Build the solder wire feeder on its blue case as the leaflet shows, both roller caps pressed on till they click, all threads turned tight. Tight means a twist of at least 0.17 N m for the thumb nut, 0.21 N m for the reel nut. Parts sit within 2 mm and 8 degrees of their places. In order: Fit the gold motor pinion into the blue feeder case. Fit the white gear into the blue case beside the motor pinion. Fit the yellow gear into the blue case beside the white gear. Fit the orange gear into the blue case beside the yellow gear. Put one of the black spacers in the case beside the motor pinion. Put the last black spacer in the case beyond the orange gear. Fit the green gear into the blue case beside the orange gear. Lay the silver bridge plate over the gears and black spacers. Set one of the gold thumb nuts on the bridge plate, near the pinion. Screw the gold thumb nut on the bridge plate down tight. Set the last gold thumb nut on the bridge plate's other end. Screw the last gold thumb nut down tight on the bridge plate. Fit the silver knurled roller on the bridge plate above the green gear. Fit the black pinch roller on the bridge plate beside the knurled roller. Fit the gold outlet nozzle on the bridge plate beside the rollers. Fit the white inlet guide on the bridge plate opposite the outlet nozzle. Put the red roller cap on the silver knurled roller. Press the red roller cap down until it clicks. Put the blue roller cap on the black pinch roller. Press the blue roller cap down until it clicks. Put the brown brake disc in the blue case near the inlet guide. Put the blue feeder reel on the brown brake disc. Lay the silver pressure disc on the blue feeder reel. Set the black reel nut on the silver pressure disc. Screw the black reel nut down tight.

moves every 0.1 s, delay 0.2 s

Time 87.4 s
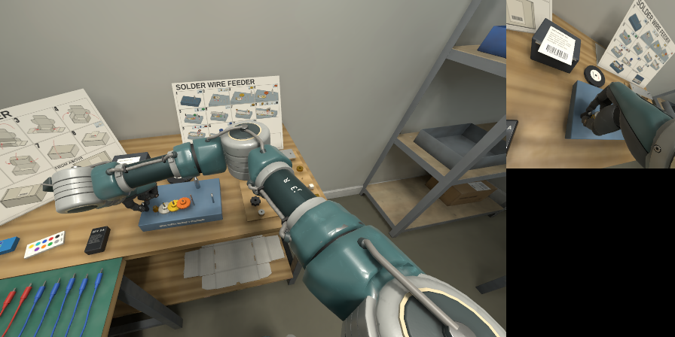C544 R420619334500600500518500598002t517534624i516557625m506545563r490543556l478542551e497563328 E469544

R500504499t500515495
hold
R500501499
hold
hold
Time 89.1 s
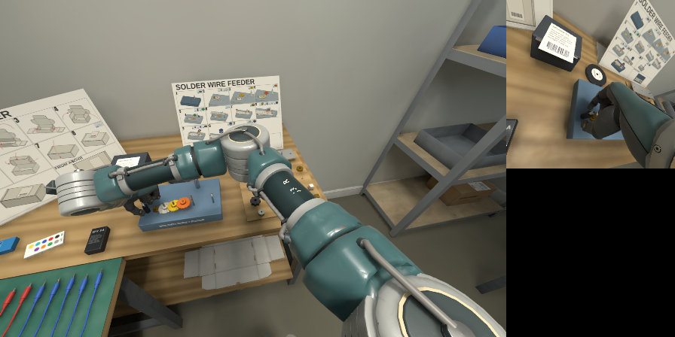C544 R420621334500600500518500598014t515526624i515567626m507544568r490542560l478540554e497564328 E469544

R500495499m500500502r500500502
R500486499m500500502r500500502
R504475500r500500502l501500501
R511467501m499500502e510478506
R524471504
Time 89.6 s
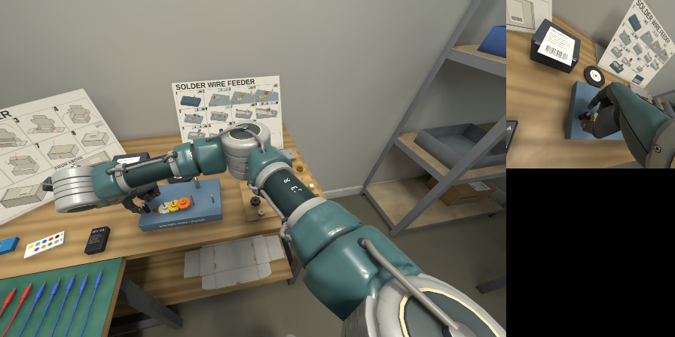C544 R421617334500600500518500598014t515527624i515567626m507544573r490541564l478540558e497563328 E469544

R539484507r500499501l500499501
R550495509
R552498510
R552499510
R551499510
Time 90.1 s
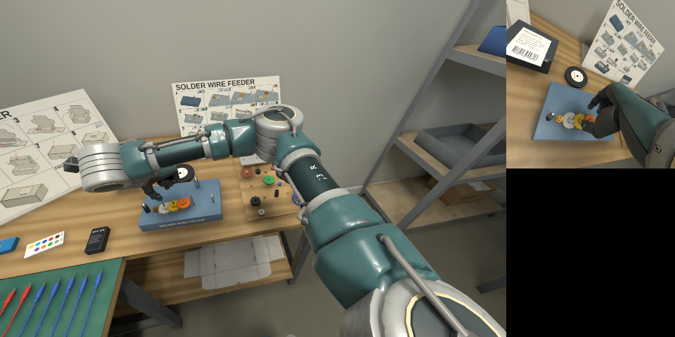C544 R439607338499600501518500598014t515527624i515567626m506544574r490540566l479539560e512556334 E469544

R551501510
R552503510
R552506510
R551508509
R550511509
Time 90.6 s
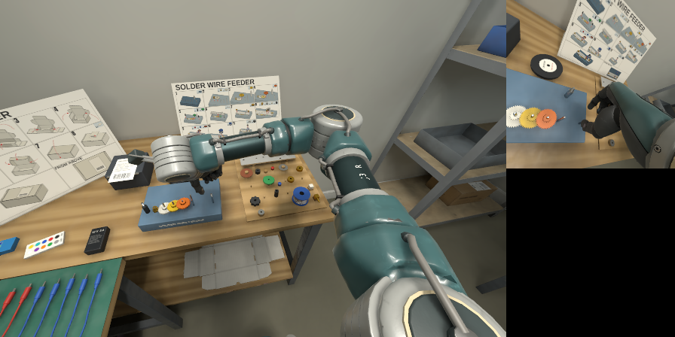C544 R467608344499600500518500598014t515527624i515567626m506544574r490540566l478539560e541558336 E469544

R550513509
R550514510
R550514510
R549513509e546479475
R547512509e541479473
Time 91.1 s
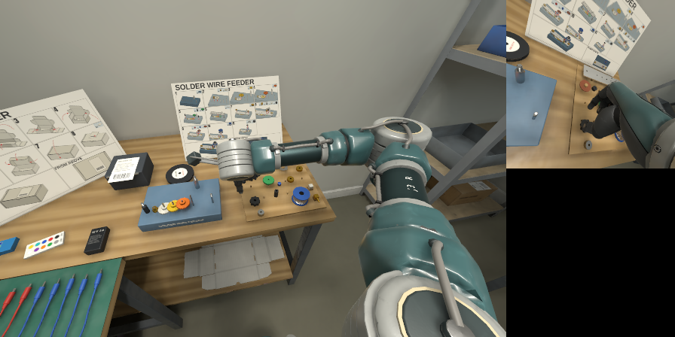C544 R494615349500600500518500598014t515527624i515567626m506544574r490540566l478539560e570560327 E469544

R541510508e537493472
R535510506
R526508504
R516506503
R508504501
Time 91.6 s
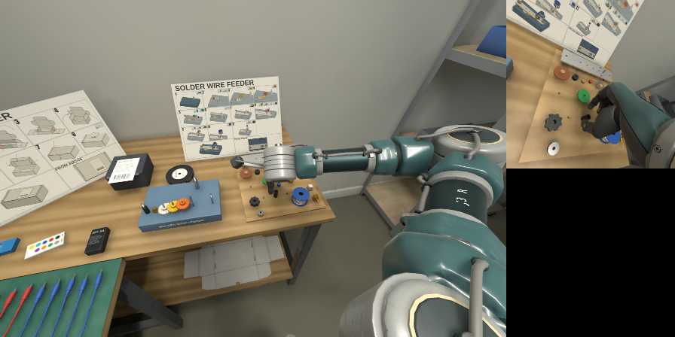C544 R516622354500600500518500598014t515527624i515567626m506544574r490540566l478539560e590556313 E469544

hold
R501500499
hold
hold
R499507499
R499515499
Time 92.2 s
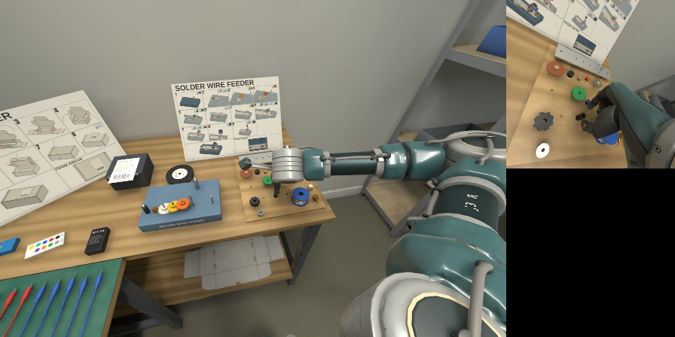C544 R519623355500600500518500598014t515527624i515567626m506544574r490540566l478539560e594557310 E469544

R499516499
R500511499500500499500
R500505499
hold
hold
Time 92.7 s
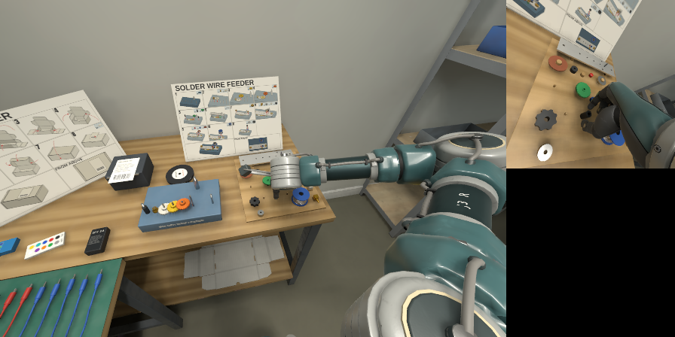C544 R519630355500600500518500598014t515527624i515567626m506544574r490540566l478539560e593558311 E469544

hold
hold
R499499499
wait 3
Rt500505500i501493499
hold
Ri500493500
Rt500504500i500496500
Rt499504500i500495500
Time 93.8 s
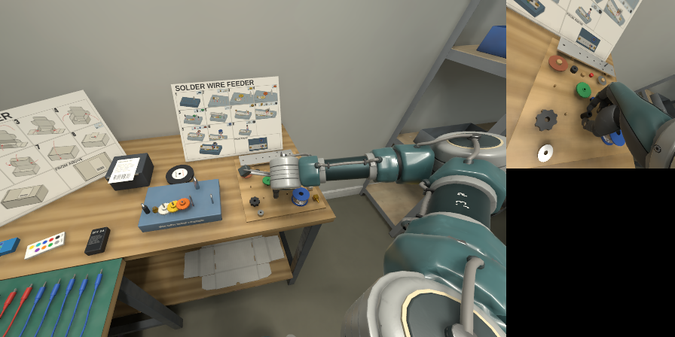C544 R519630355501600500518500598006t515531624i516561625m506544574r490540566l478539560e592558311 E469544

Rt500504500i501494500
Rt500503499i500496499
Rt501509497i501491496m500500498r500501498l501501498
Rt502515495i503486494m501500497r500500497
Rt502516494i503486494r500500497l501500497
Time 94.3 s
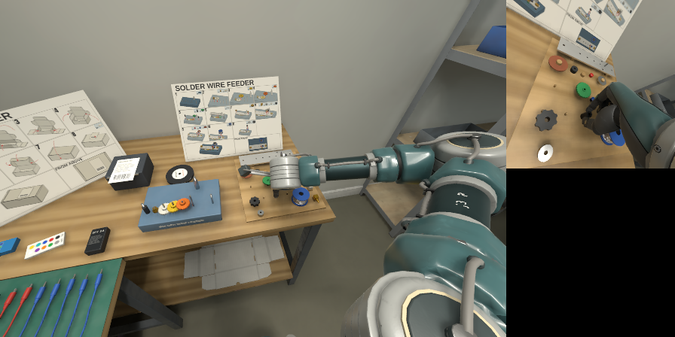C544 R519630355500600500518500598003t515533625i516557626m506544574r490540566l478539560e592558311 E469544

Rt502516495i503485495m500500497r500500497l500500497
Ri502485494m500500497r500500497
R499493498m500500497r500500497l500500498
R498483498m500500497r500500497l501501498
R488477496
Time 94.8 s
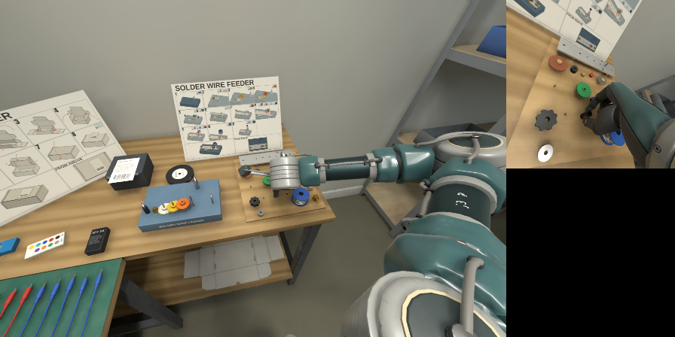C544 R519630355501600500518500598001t515535624i518557626m506544569r490540561l479540555e592558311 E469544

R471476492t503515495i501485494m500500497r500501497l500501498
R456478489
R449480487m500500497l500501498
R448481486
R449482486m500501498r500501499l500501499
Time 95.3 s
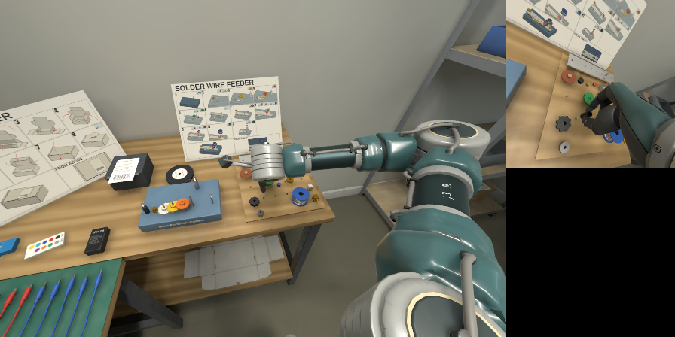C544 R505618352500600500518500598001t516534624i516557625m506544565r490541557l479541552e585556318 E469544

R449482486
R450482486500500501500
R455484487r499502499
R463488489e461481509
R472494492e469481505
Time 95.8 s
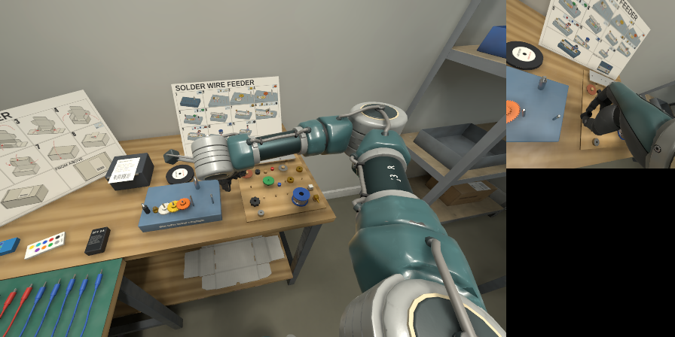C544 R479609345500600500518500598002t516534624i516557625m506545563r490542556l478542551e559555332 E469544

R482499495500500500500
R491503497
R497501498
hold
hold
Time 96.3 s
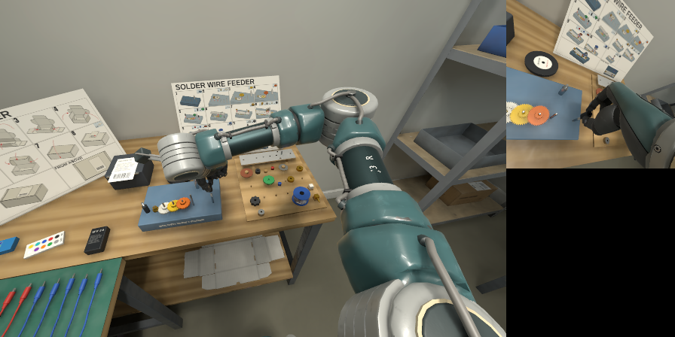C544 R468607343500600500518500598002t516534624i516557625m506545563r490543556l478542551e544549335 E469544

hold
R500501499
R500503498
R500505498
R500505498
R500505498
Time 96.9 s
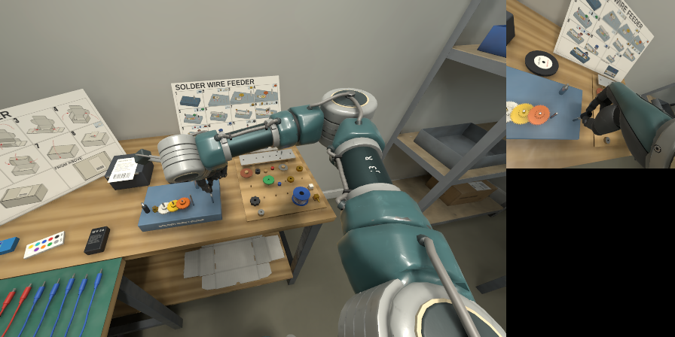C544 R468608342500600500518500598002t516534624i516557625m506545563r490543556l478542551e544550335 E469544

R500503499
R500502499
R500502499
R500503498
R500504499
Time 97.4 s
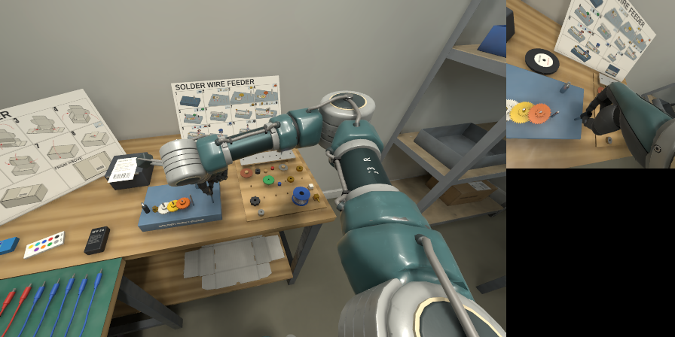C544 R468610342500600500518500598002t516534624i516557625m506545563r490543556l478542551e544551335 E469544

R499505499
R499506499
R500505498
R500505499
R500505499
